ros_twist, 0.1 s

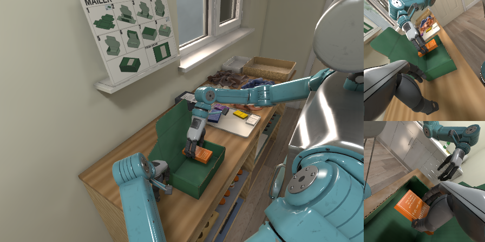R 456 -15 110, 0 0 -100, -4 100 0, 52, tips 15 14 125, 21 80 125, 4 81 125. L 449 211 130, -1 0 -100, -37 93 0, 65, tips 15 -6 124, 21 -87 126, 4 -87 126. Base. Camera 130 499 686, 49 -65 -58, -82 -57 -6

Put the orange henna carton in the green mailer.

right_twist: {linear: {x: -0.006, y: 0.138, z: -0.166}, angular: {x: 0.00, y: 0.00, z: 0.00}}
right_gripper: {position: 0.037}
right_thumb: {thumb_x: 0.000, thumb_y: 0.000, thumb_z: 0.000}
right_index: {index_x: 0.000, index_y: 0.000, index_z: 0.000}
right_middle: {middle_x: 0.000, middle_y: 0.000, middle_z: 0.000}
left_twist: {linear: {x: 0.000, y: 0.000, z: 0.000}, angular: {x: 0.00, y: 0.00, z: 0.00}}
left_gripper: {position: 0.066}
left_thumb: {thumb_x: 0.000, thumb_y: 0.000, thumb_z: 0.000}
left_index: {index_x: 0.000, index_y: 0.000, index_z: 0.000}
left_middle: {middle_x: 0.000, middle_y: 0.000, middle_z: 0.000}
cmd_vel: {linear: {x: 0.000, y: 0.000}, angular: {z: 0.00}}
